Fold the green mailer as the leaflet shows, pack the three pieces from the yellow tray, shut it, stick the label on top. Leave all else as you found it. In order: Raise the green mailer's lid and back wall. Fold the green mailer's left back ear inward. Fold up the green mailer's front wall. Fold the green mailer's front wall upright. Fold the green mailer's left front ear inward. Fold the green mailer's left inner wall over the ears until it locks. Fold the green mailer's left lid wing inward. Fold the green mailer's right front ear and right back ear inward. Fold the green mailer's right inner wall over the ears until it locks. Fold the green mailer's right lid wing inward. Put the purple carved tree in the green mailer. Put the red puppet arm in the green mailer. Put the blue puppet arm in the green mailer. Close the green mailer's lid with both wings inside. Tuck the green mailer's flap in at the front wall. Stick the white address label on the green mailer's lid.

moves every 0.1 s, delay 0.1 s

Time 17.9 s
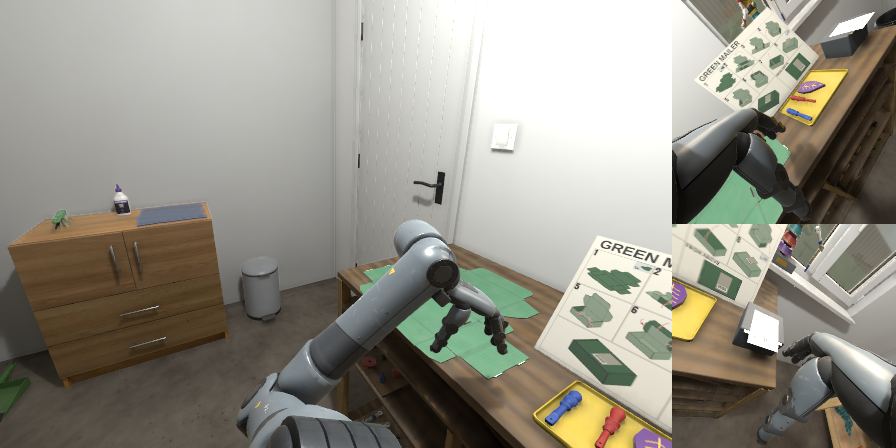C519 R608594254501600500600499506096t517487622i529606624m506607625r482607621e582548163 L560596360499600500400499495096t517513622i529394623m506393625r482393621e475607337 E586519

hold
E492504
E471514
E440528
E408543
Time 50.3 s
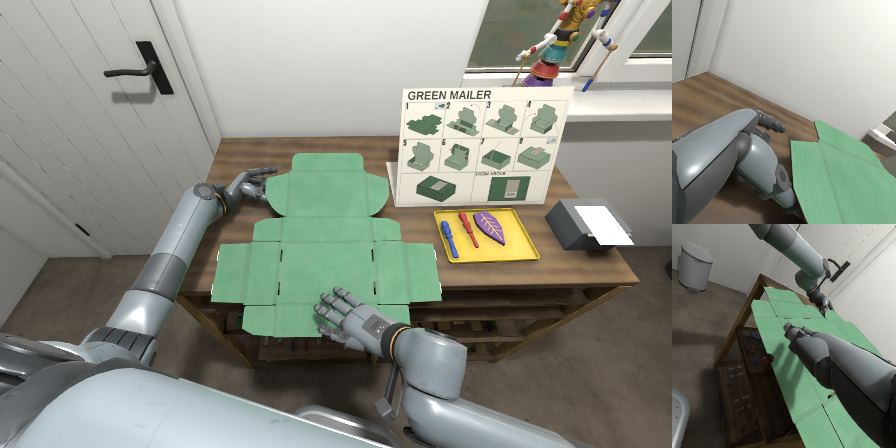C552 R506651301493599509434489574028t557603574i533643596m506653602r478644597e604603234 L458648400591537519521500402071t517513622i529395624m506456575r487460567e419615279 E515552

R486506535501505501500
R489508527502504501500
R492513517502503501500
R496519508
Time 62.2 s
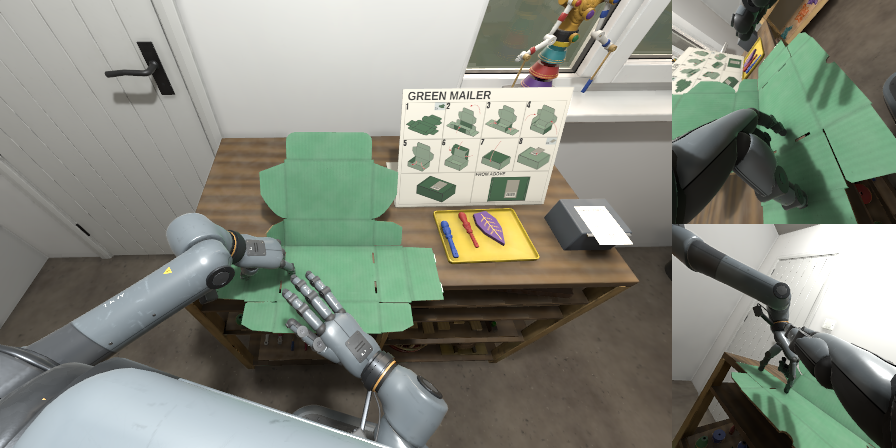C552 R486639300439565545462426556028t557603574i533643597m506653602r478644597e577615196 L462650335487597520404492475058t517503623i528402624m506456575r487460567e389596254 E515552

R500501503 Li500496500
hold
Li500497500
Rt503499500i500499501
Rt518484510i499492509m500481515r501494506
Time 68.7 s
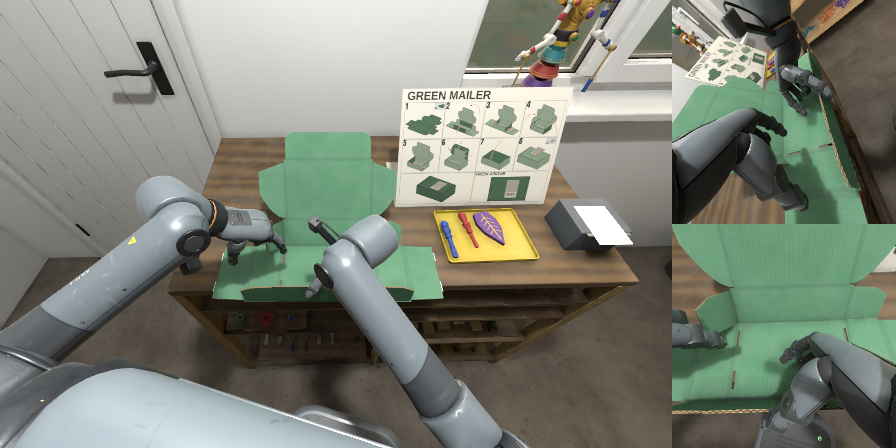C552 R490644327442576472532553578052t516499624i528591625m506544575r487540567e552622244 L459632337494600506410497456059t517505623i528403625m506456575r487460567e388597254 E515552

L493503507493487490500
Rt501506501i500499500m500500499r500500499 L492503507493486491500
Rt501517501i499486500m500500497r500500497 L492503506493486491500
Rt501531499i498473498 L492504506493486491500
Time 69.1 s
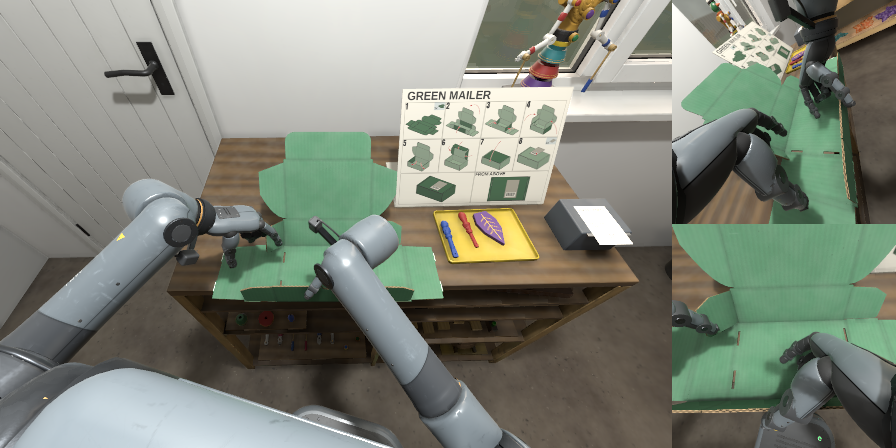C552 R490644327442576472532553578050t517500624i528590626m506544575r487540566e552622244 L456632339509599495421504439059t517505623i528403625m506456575r487460567e391600250 E515552

Rt502535497i498471496m500500497r500500497 L491504506493486491500
Rt500519498i499490498m500500497r500500497 L491504505494487490500
Rt499490499i502519501m500500503r500499503 L491504504494487490500
Rt498474499i502528502r500499504 L491504503493486491500
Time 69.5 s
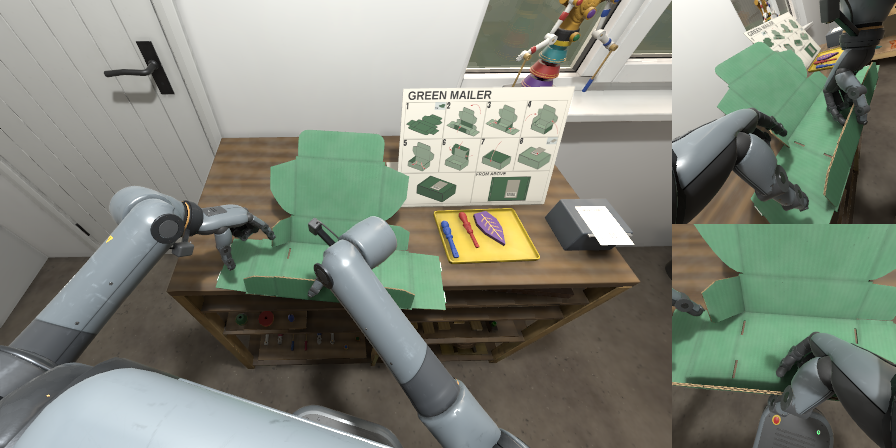C552 R490647326442575468532557576012t518524624i525562623m506544571r487541563e551621244 L453634340523597489434507425059t517505623i528403625m506456575r487460567e394602247 E515552

Rt498470498i502524500r500499504 L491505503493486491500
Rt500479498i502523500 L491506503493487491500e511508490
Rt500488498i502525499 L491506503493487491500
Rt501495499i503527498r500501500 L491507503493486491500
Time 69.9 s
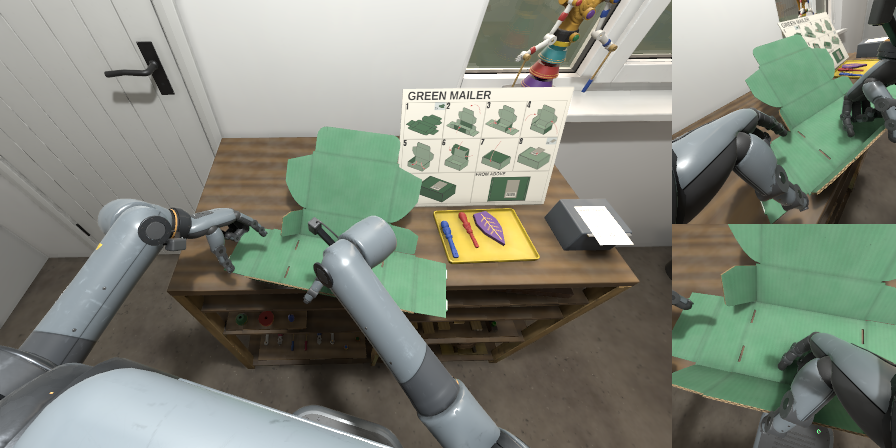C552 R489646326442575468532557576053t516490622i526577625m506544575r487540567e551621244 L450636342541590485455505411059t517505623i528403625m506456575r487460567e399606242 E515552

Rt501505501i503529497 L490507503494486491500
Rt501510502i503531496 L490507502493487491500
Rt500510502i503533495 L490508501493487491500
Rt500508501i504535493 L492509497493487491500
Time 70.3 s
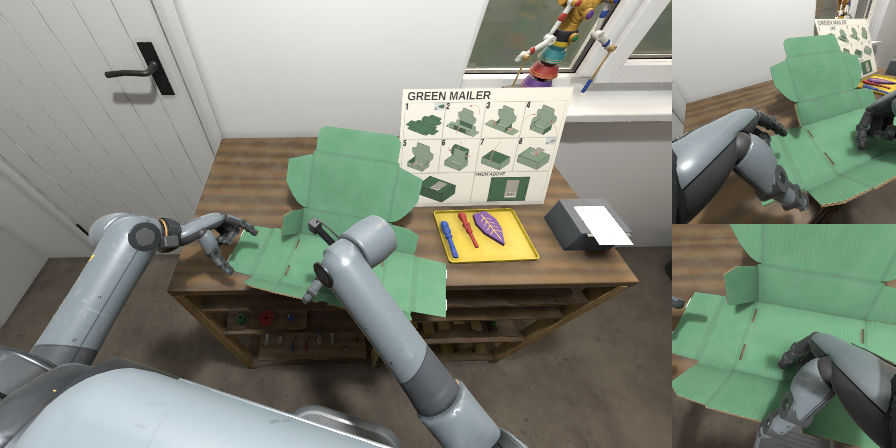C552 R489645326441575469531556576052t517494623i527581626m506544575r487540567e551622245 L446638342556582486475500403059t517505623i528403625m506456575r487460567e402608238 E515552

Rt500507501i504535492 L493510491494488491500
Ri504535491 L497512477496493494500
Rt500504501i504535490 L503514466
Rt500504501i504536489 L515512470499499500500
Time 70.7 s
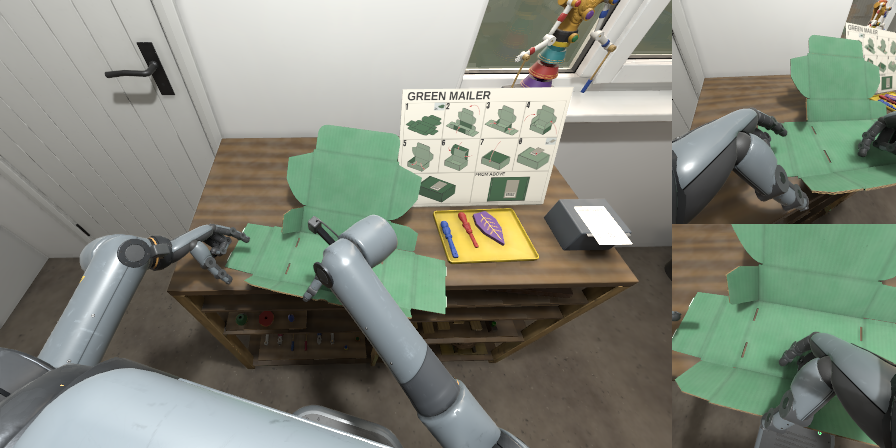C552 R489645326441575469531556577049t517499623i527586626m506544575r487540567e551622245 L444642335566574489488495401059t517505623i528403625m506456575r487460567e407607225 E515552

Ri504536488 L524509483499497500500
Ri504535488 L522506504499494500500
Rt500499500i504534489 L515503522500491500500
L510501532500490500500
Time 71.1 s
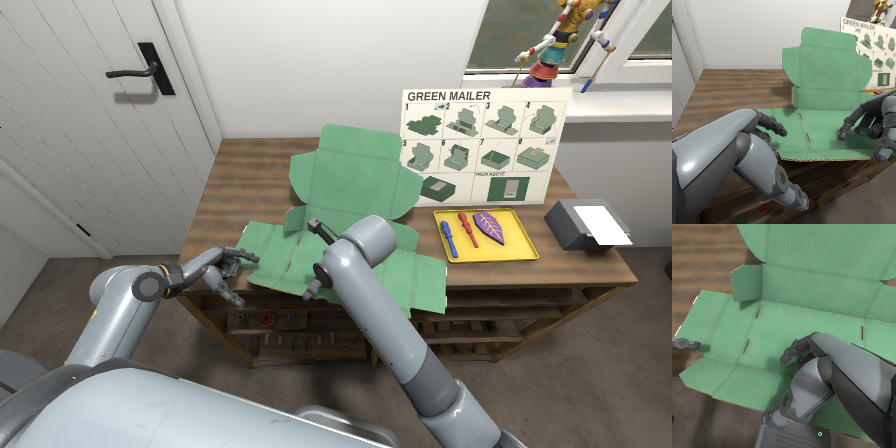C552 R489644326441575470531555577049t517502624i528593624m506544575r487540567e551622245 L452645330567574493495495400059t517505623i528403625m506456575r487460567e414609222 E515552

Rt499498499 L510500532500491501500
Ri503532489 L520499522499494506500
Rt500499500 L531499511499497510500
Rt500499500 L537497504500499512500
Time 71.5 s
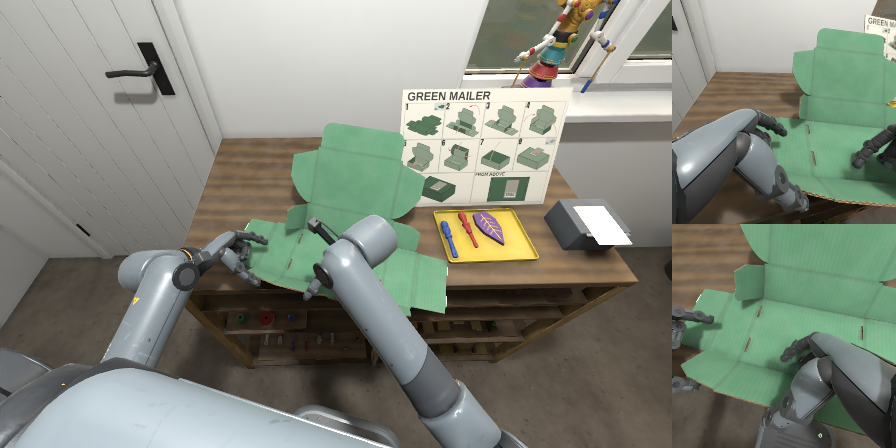C552 R489644326441576471531555578052t516500624i528594625m506544575r487540567e552622245 L459644340563578500507495400060t516506623i528403625m506456575r487460567e421615228 E515552

Ri503530489 L537496502500499512500e510508508
Ri503528489 L531497502500499511500e505506509
L521499502500500507500t502499501
Ri502525489 L502501502500501500500t503498501
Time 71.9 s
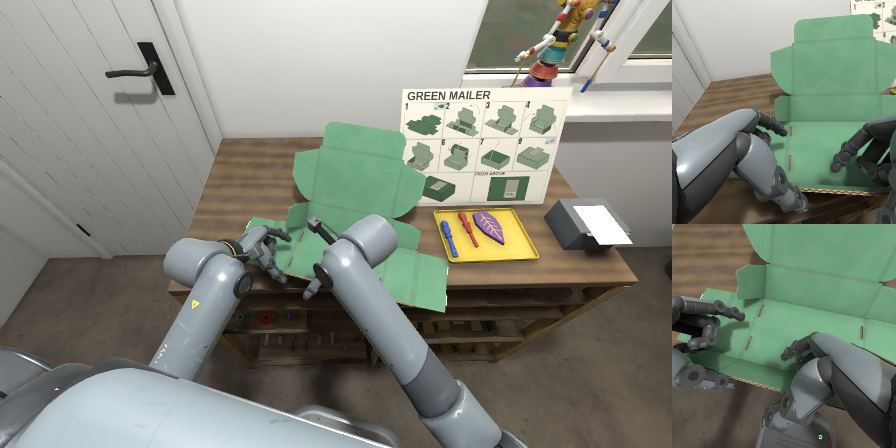C552 R489644327441576471531554578054t517499624i528597625m506544575r487541567e552622245 L472642340549587502509497400062t515507623i528403625m506456575r487460567e425618231 E515552

Ri502524490 L484503502500500495500
Ri502523491r500499500 L468504502500500490500t503495502
Ri502522493 L460503501501499488500
L461500496507496490500t500496501
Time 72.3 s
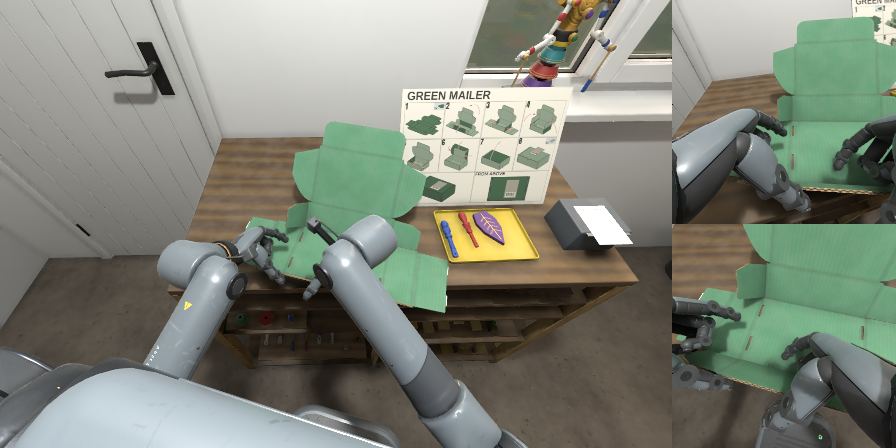C552 R489644327441576471531554578054t517500624i528597623m506544575r487540567e551622244 L464642340557582502508497400060t518506624i528403625m506456575r487460567e418613227 E515552

Ri502521494 L466498491512493494500t500497500
Ri502521494 L470497487515491496500t499500499
Ri502520495 L471498486515491497500t498502499
L472499485515491498500t498503499
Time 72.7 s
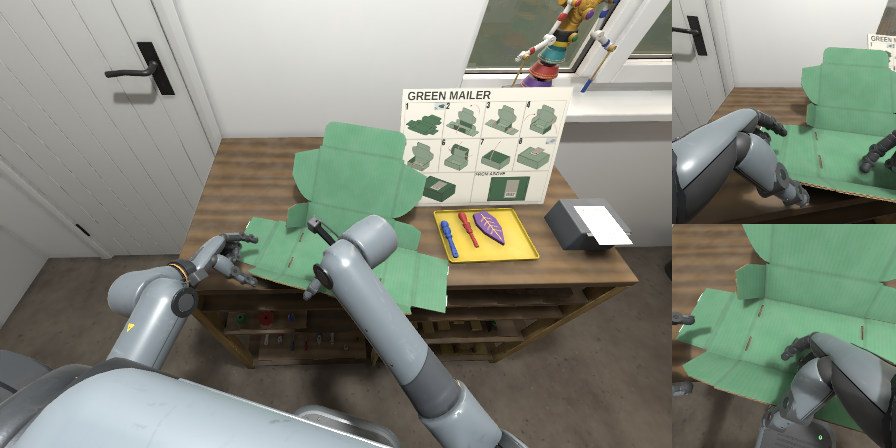C552 R489644327441576471531554578054t517500624i528597624m506544575r487540566e551622245 L449641336564574523519514403057t518503624i528403625m506456575r487460567e418604210 E515552

Ri502519495 L474501485515490498500t499502500
Ri502519494 L477504483516490499500t500501500
Ri502519494 L479507482515490500500
Ri502518494 L479509481515489500500
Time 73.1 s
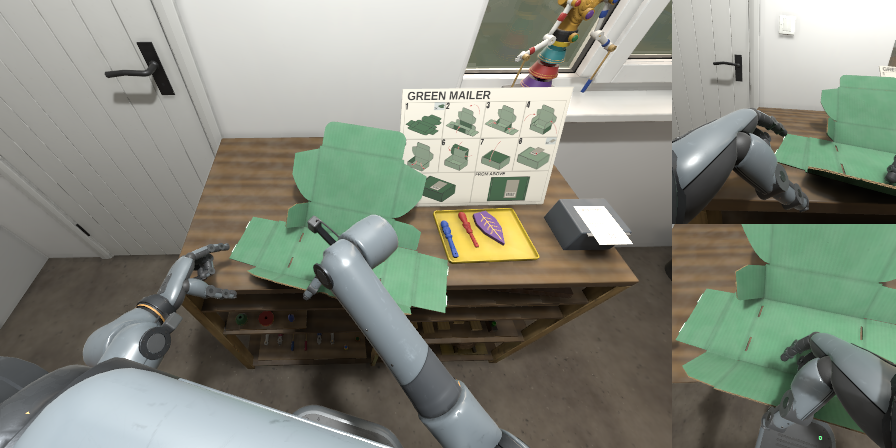C552 R489644327441576471531554578054t517500624i528596625m506544575r487540566e551622245 L438640328560564549533536413060t517506624i528403625m506456575r487460567e410589200 E515552

Ri502518495 L481511482515489500500
Ri502517495 L484517486514490502500
L490521491513490503500e494509512
Ri502517495 L494520496511492503500
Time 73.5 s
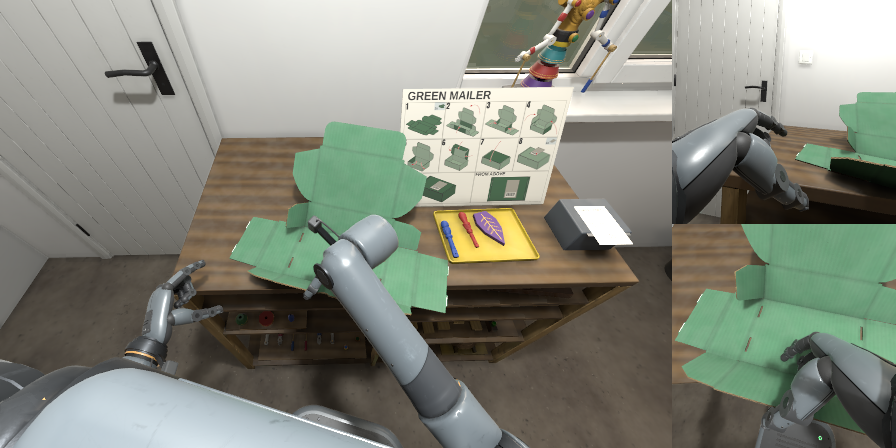C552 R489644327441576472531554578053t517500624i528595625m506544575r487540566e552622244 L430646321549552570545554429060t517505624i528403625m506456575r487460567e400583204 E515552

Ri501516496 L496517499508494502500
L498510501504497501500
hold
Ri501516496 L501501502500500500500
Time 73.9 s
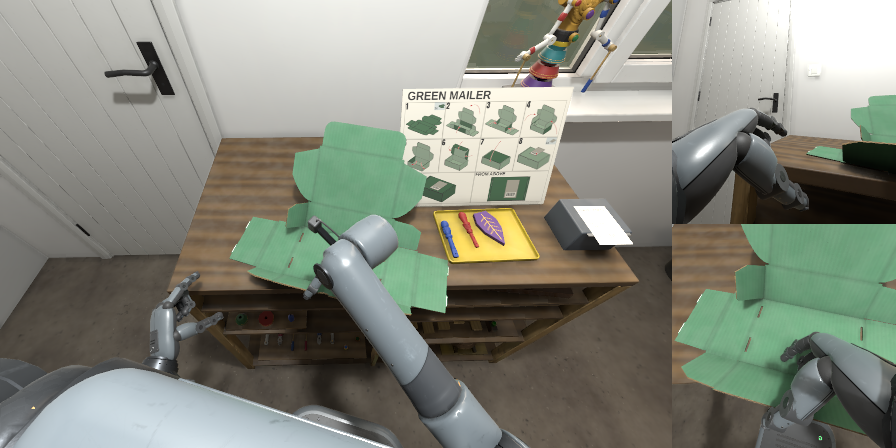C552 R489644327441576472531554578053t517500624i528595625m506544575r487540566e552622244 L428651320542545579549562438060t517505624i528403625m506456575r487460567e401587206 E515552

hold
Ri501515496
R503516497
R503516491e508501499
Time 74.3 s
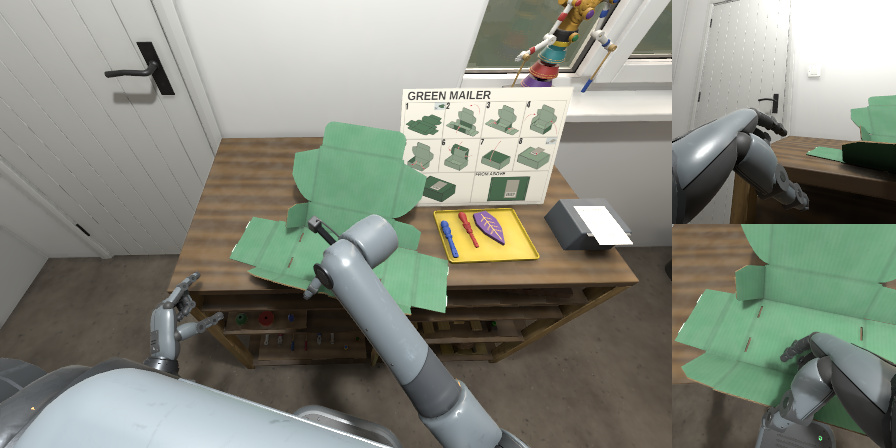C552 R489644327441576472531554578053t517500624i528595625m506544575r487540566e552622244 L428651320542545579549562439060t517505624i528403625m506456575r487460567e402587206 E515552

R503516485i501514496e516501498
R504516481i501510497e519500496
R505516479i500505498e519499496
R505516478i500500499e519499497
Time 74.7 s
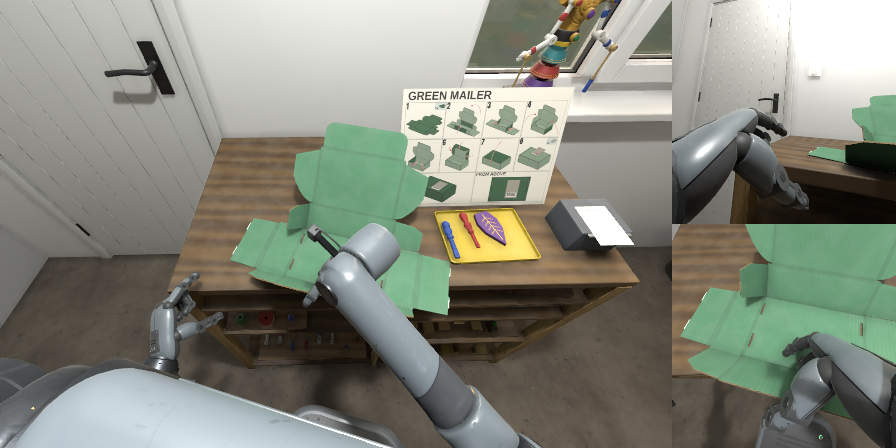C552 R489643321441576473531552579059t517500624i529607622m506544575r487540566e560622242 L428651320542545579549562439060t517505624i528403625m506456575r487460567e402587206 E515552

R504516478i499495501e519499498
R503515479i499492503e518498499
R502515481i499491503e516497501
R501514486i499490503e509498501
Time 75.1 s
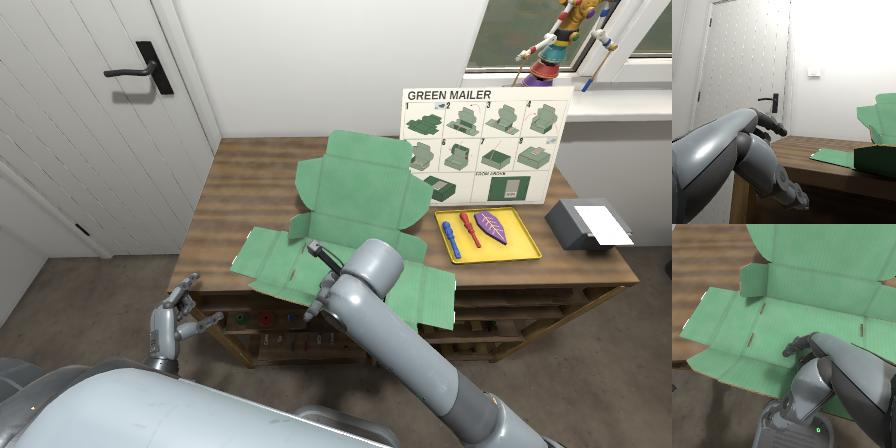C552 R490644313442576472532553579055t517500624i528599623m506544575r487540566e569621241 L428651320542545579549562439060t517505624i528403625m506456575r487460567e401587206 E515552

Ri499493502e502499501
hold
Ri500498500 L499500499
R500501500
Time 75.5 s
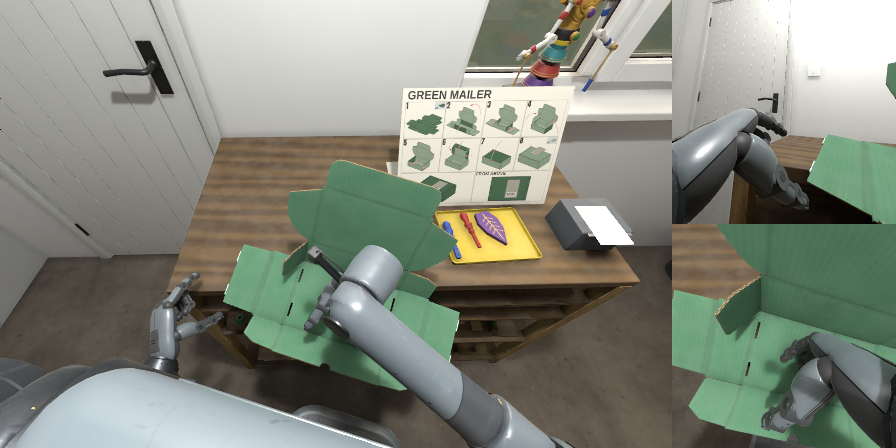C552 R490647311442575468532557576052t517499624i528592625m506544575r487540566e569620241 L428651320542545579549562438060t517505624i528403625m506456575r487460567e402587205 E515552

Ri500501500
L501501501
hold
R500500502
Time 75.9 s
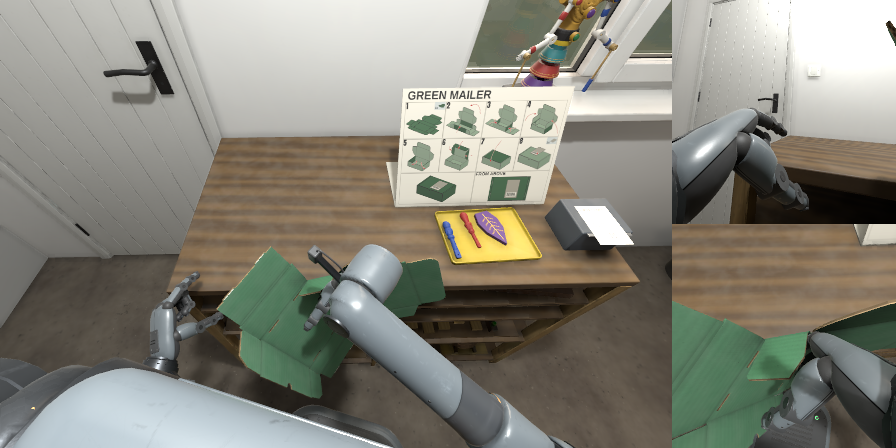C552 R490647311442575468532558575052t517499624i528593625m506544575r487540566e569620241 L428651320542545579549562438060t517505624i528403625m506456575r487460567e402587205 E515552

R500500508
R500500516
R500501520
R500501520e502493519
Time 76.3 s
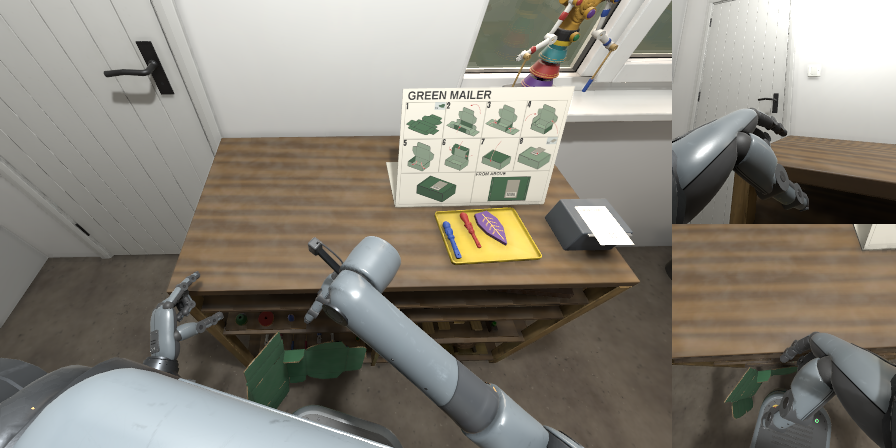C552 R490647317442575467532558575050t517499624i527587626m506544575r487540566e567620245 L428651320542545579549562439060t517505624i528403625m506456575r487460567e402587205 E515552

R500501521e507490523
R499499525i501513498e504491521
R498497528502501501500i502522498e499493518
R499504523i502522498e502492518
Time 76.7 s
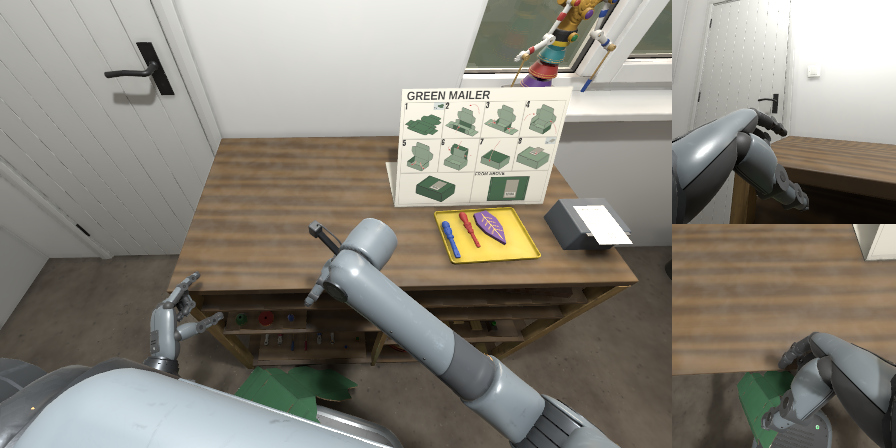C552 R490646326442575467532558575047t516499624i527582625m506544575r487540566e569616254 L428651320542545579549562439060t517505624i528403625m506456575r487460567e402587206 E515552

R501504521i502522497e505489520
R502505520i502523497e502490518
R502506520i502524496e498492514
R501507519i502523496e500492514
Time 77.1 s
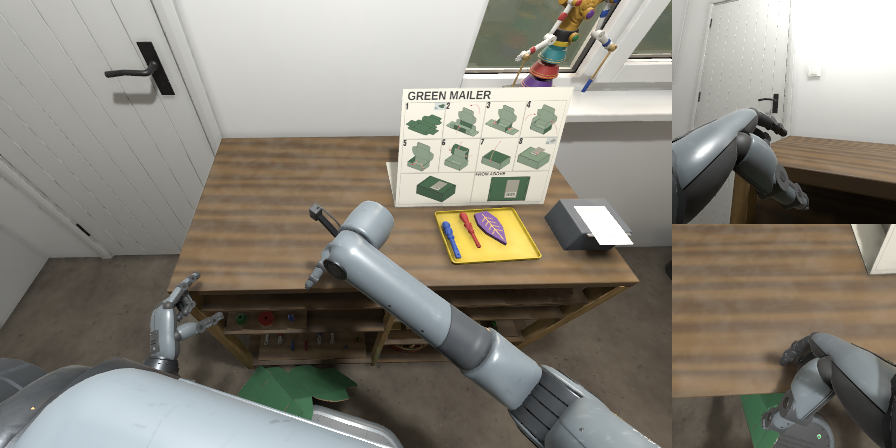C552 R489646334442575468532557576049t516499624i527586625m506544575r487540566e569612263 L428651320542545579549562439060t517505624i528403625m506456575r487460567e401587206 E515552

R501507513i502525495e502494510
Ri502525495e501498503
Ri502525495 L500500501
Ri502526494
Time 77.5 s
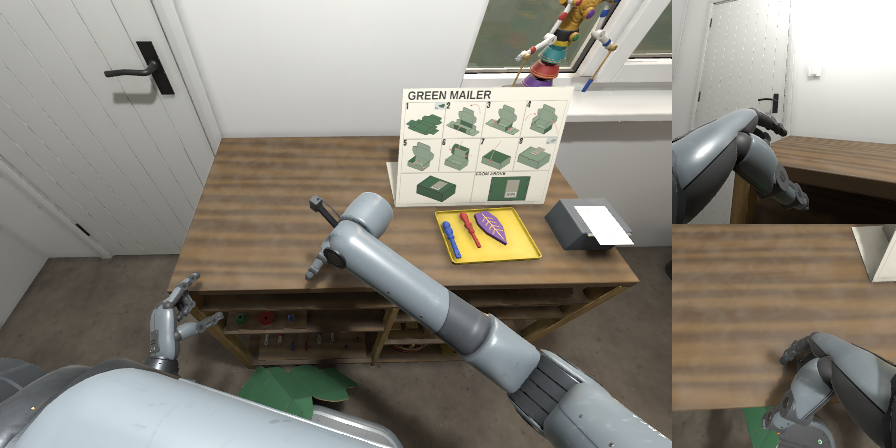C552 R489645337442575468532557576050t516499624i527589625m506544575r487540566e570610266 L428651320542545579549562439060t517505624i528403625m506456575r487460567e402587206 E515552

hold
Ri502526493
hold
Ri503527493e511490509
R502508502e522479518
Re524474521
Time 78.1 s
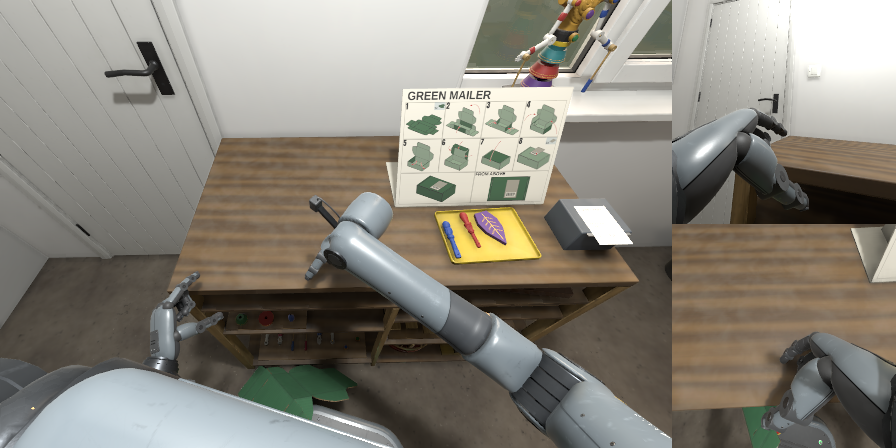C552 R489645337442575469532556576052t517499624i528592625m506544575r487540566e575605270 L428651320542545579549562439060t517505624i528403625m506456575r487460567e402587206 E515552

Ri502524492e521472521
R503510502e518470521
R503510502498501499500e515468521
Ri502523493e510475515
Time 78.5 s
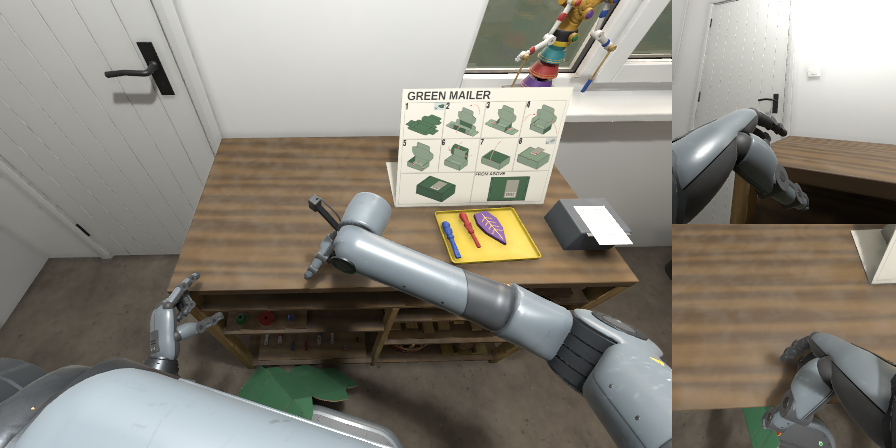C552 R489645337442575469531556576053t517499624i528594625m506544575r487540566e582596276 L428651320542545579549562439060t517505624i528403625m506456575r487460567e401587206 E515552

R504509502i502522493
Ri502521493
hold
Ri502519494
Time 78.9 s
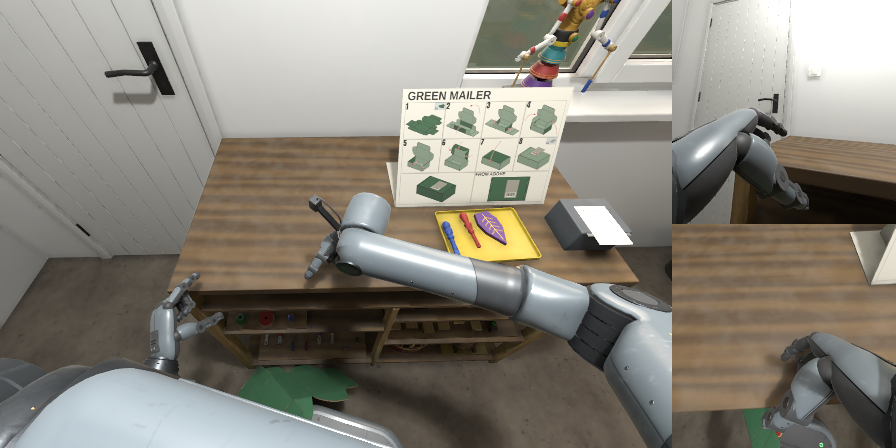C552 R489645337442575469532556577054t517500624i528596624m506544575r487540566e585589280 L428651320542545579549562439060t517505624i528403625m506456575r487460567e402587206 E515552

Ri502518495
Ri502517495e501490507
R503509501e504478513
Ri501516496e503472515
Re501470516
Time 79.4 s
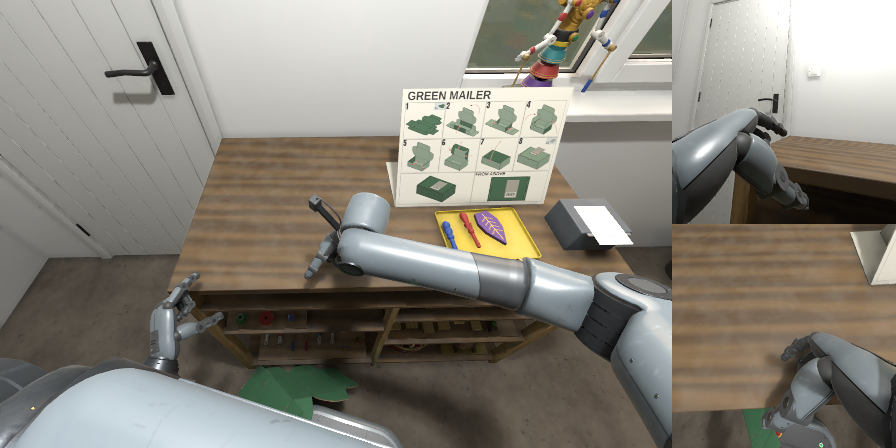C552 R489645338442575469532556577054t517500624i528596624m506544575r487540566e586584283 L428651320542545579549562439060t517505624i528403625m506456575r487460567e402587206 E515552

Ri501516496e499470515
R503508501i501515496e497473513
Re498484507
hold
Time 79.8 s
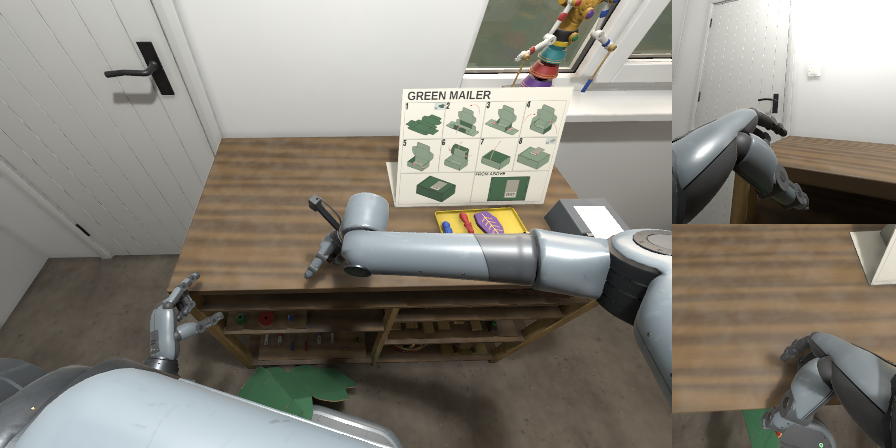C552 R489645338442575469532556576053t517500624i528595625m506544575r487540566e586570290 L428651320542545579549562439060t517505624i528403625m506456575r487460567e402587206 E515552

Ri501515497
hold
Ri501514497
R502506500 L500501498
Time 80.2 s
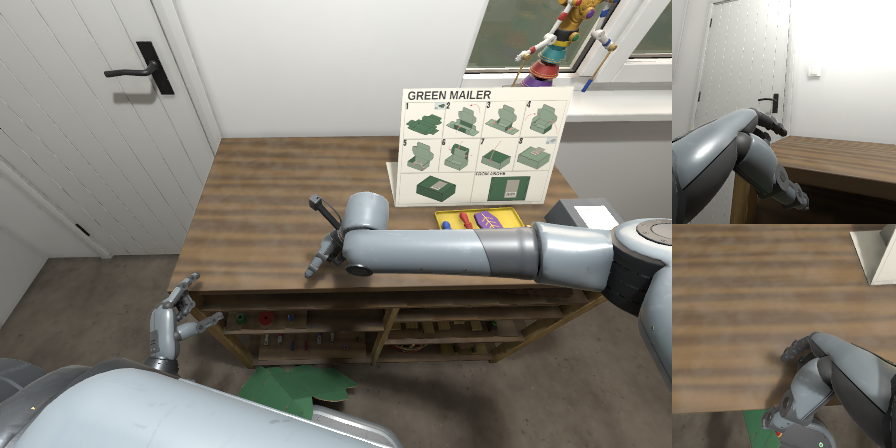C552 R489645338442575469532556576053t517500624i528594625m506544575r487540566e586569290 L428651320542545579549562439060t517505624i528403625m506456575r487460567e402587206 E515552

R502496500 L501501488
R503485499498499500500i501513496 L501501475
R503474496499496501500i500504498 L501502463499500500500
R505472490501493501500i499490502e511481499 L502506459497502499500
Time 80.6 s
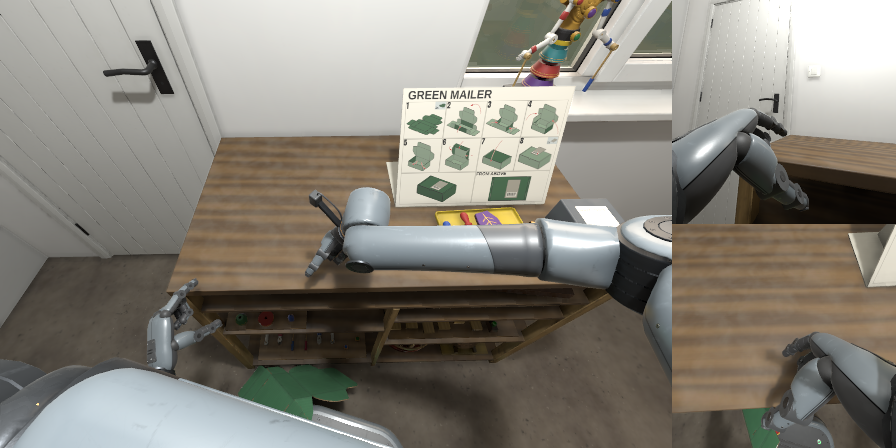C552 R490640336442575467531557576059t517500624i529607622m506544575r487540566e588566288 L428651311542545579549562438060t517505624i528403625m506456575r487460567e401581201 E515552

R507482484502488501500i499487503 L502516470492506499500
R509492482502484501500 L501525483487509499500
R510498481502483501500 L501530490484510499500
R510498481502483501500i500498500 L502530492484510498500
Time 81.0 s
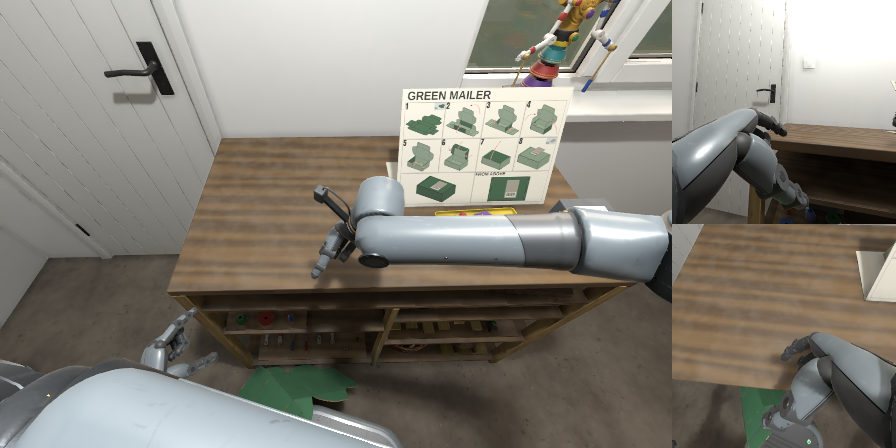C552 R494634330449575459515555582053t517500624i528594625m506544575r487540566e595561286 L428660300550556567543551426060t517505624i528403625m506456575r487460567e396576203 E515552

R510498480502483501500i500499500 L501530491484510498500
R510497480503483502500 L501529491484509499500
R510497479503483502500 L501530493484509499500
R510498480502483501500 L502530493484510499500
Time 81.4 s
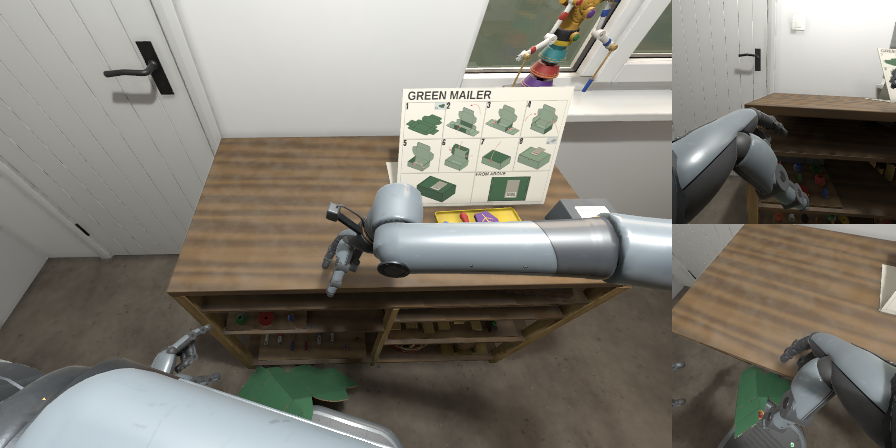C552 R498632320459577451492551586052t516499624i528593625m506544575r487540566e600559282 L430674295559568544532530410060t517505624i528403625m506456575r487460567e390576210 E515552

R510498480502483501500 L502530493484510499500
R509497480502483501500e509489494 L502530493484510499500
R509497480502483501500 L502530493484510499500
R509497480503483501500 L502530492484510498500
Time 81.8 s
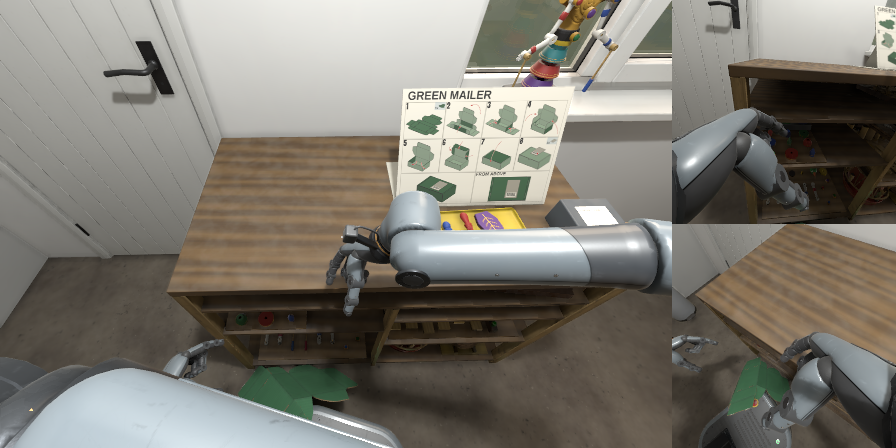C552 R503631311471578444469547583052t516499624i528593625m506544575r487540566e604555279 L431687291565574517518507402060t517505624i528403625m506456575r487460567e384578223 E515552

R510497480503484501500 L502530493484509498500
R509497481502485502500 L502528494486509499500
R507498484501487501500 L501522495489508500500
R505499489501490501500 L500516496492505500500
